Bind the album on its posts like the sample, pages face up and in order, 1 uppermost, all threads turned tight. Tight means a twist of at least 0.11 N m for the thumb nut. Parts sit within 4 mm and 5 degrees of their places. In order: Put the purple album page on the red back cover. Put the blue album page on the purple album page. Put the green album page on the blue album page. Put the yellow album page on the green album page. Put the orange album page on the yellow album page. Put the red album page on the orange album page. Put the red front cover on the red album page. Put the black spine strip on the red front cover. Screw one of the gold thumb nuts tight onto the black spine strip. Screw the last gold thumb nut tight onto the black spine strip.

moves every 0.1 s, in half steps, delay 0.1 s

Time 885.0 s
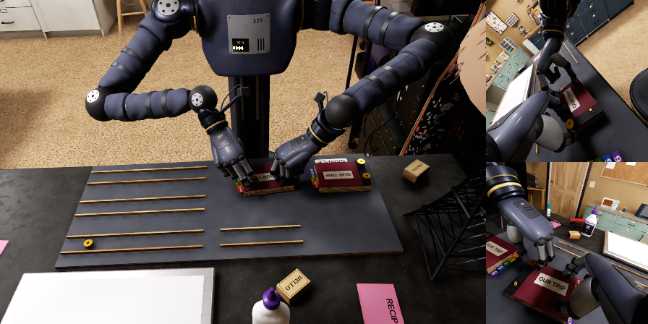C542 R499668426543590497514491401047t516517624i524578625m506578625r490540566l479539559e398643474 L524668422500600500598500520023t515472624i523434625m507434625r490460566l479461560e612600467

R500514500 L500500500500440500500
L500502500501440502500e505486506
R502516499t498499500 L498502501501442502500e510528505
R502518499t497498500 L502500499500446500500e507548502
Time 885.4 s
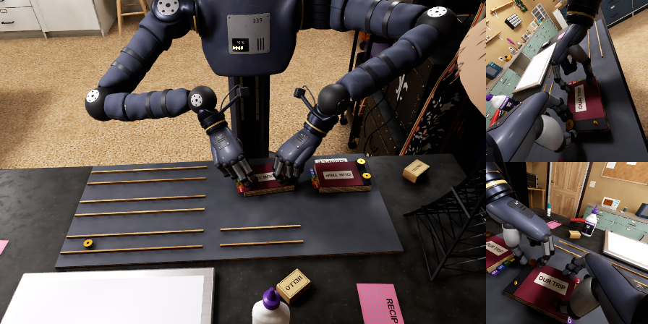C542 R499668426543590498514491401046t517517624i524578625m506578625r490540566l479539559e398643474 L524668422500600500583500556023t515472624i523434625m507434625r490460566l479461560e613595468

L502500496498456501500
R500520500t497498501 L499502496498470501500
Rt496498501 L499502496500486500500
R503520500
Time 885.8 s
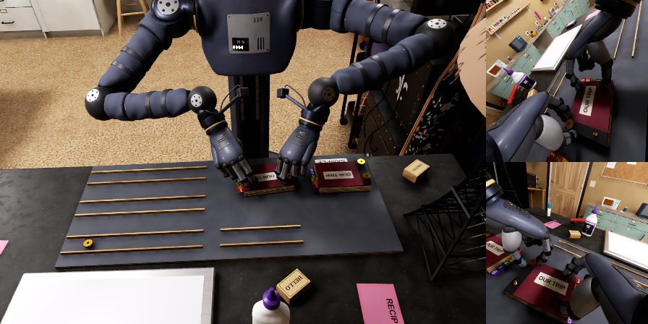C542 R498668426544590498514491401046t517517624i524578625m506578625r490540566l479539559e397643474 L524668422499600499560501580023t515472624i523434625m507434625r490460566l479461560e614602468

hold
Rt495497501
hold
Rt495497500 Lt500499500m500502500
Rt494496500 Lt500495500i500504500m500505500
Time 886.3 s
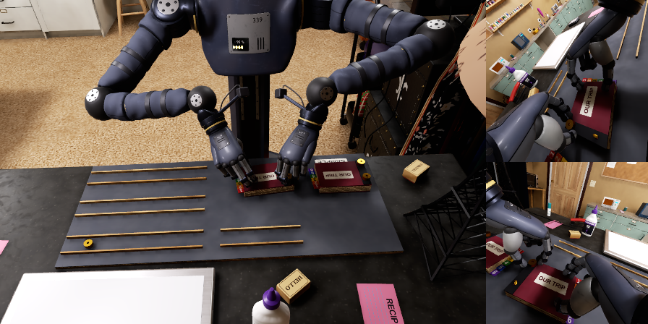C542 R499668426544590498514491401046t516517625i524578625m506578625r490540566l479539559e398643474 L524668422500600500560501580022t515472624i523434625m507435625r490460566l479461560e614602468

L502502499
Rt494496500 Lt500496500m500504500
Rt494496500 Lt500501500i500504500m500501500
L502502499500504500500t501492497i500503499m499505498r500500499l500500499
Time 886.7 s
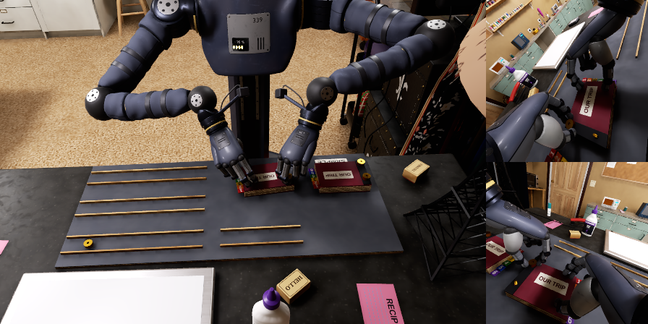C542 R499668426544590498514491401046t516517624i524578625m506578625r490540566l479539559e398643474 L524668422500600500560501580015t515468625i523438625m507438626r490460566l479461560e614602468

Rt494496500 L502502499500510500500t502480493i499508497m499510495r500500497l500500497
Rt493496500 L502502499502530499500t503474490i498511496m499513494l501500497
L502502499502552499500i498511496m499513494r500500497
R500522500 L500500497500562500500t501477491i498512496r500500497l501499497
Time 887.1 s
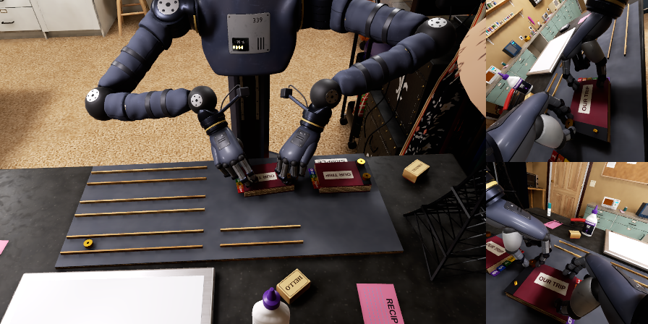C542 R499668426544590498514491401047t516516624i524578625m506578625r490540566l479539559e398643474 L524668423500600500576500565010t517465623i523439625m506440625r490460563l479461557e615601469

Rt493495500 L500500497501564502500t500478491r500500497
L500500497501554502500t499479492i498511496m500510496r500500497
L499500498498540501500t499481492m501508496r500500497l500500498
L499500498500524500500t498483494i499510497m501507497l500500498
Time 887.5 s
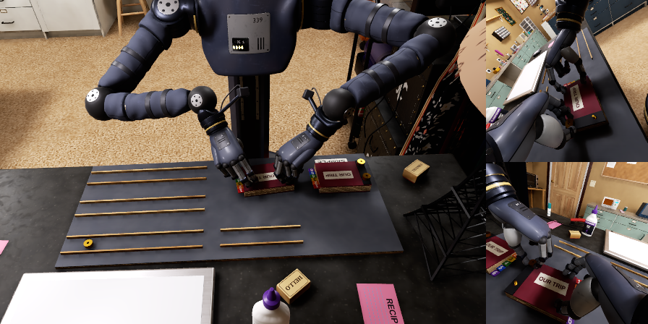C542 R499668426544590498514491401047t516516624i524578625m506578625r490540566l479539559e398643474 L524668422500600500595500531010t517465624i523439625m505441625r491460560l479460554e614602468

L499500498500510500500r500499497l500500498
Lt498481492i499510496m500509496l500499498
Lt498479492i498510496
Rt492495500 Lt498481492m500508496r499499499
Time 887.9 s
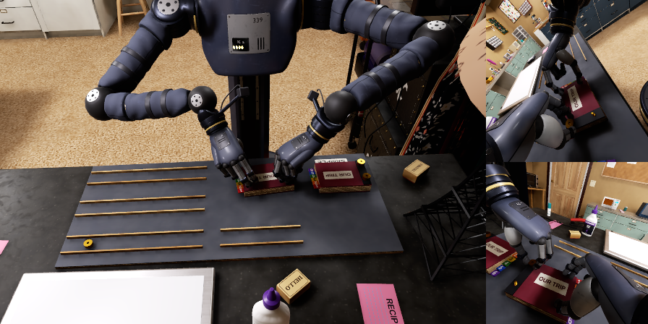C542 R499668425544590498514491401047t516516624i524578625m506578625r490540566l479539559e398643474 L524668422500600499596501527010t517465624i524439625m506441625r491459557l479460552e614603468

Lt499491497i499505499m500504498
L500500500502496499500t500501500i500500501m500499500r500500501l500501501
L500500500502478499500t500502500i500498500m500499500
L500500500500456500500t500503500i500497500m500498500
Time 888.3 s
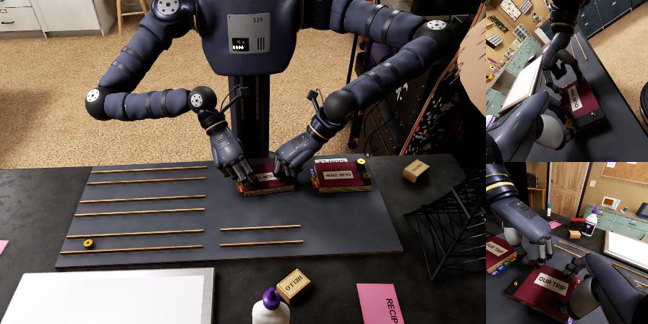C542 R499668425544590498514491401047t516516624i524578625m506578625r490540566l479539559e398643474 L524668422500600500594500534014t516467624i524438625m506439625r490459557l478460552e614602468

L500500500500440500500t500503500i500496500m500497500e509494508
L500500500500432500500i500497500
L500502497500436500500i500500499
L499500496498454501500i500501500
